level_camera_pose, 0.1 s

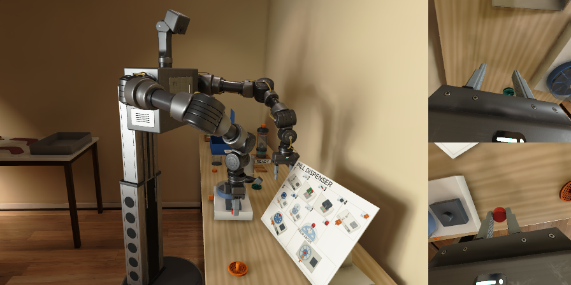R 95 533 954, 1 100 0, 7 0 -100, 26. L 343 497 1216, 0 100 0, -100 0 -8, 57. Base. Camera 630, 1 26 96, 100 -2 0
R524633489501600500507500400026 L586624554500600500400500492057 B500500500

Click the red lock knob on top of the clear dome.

R524630506500600500507500400017
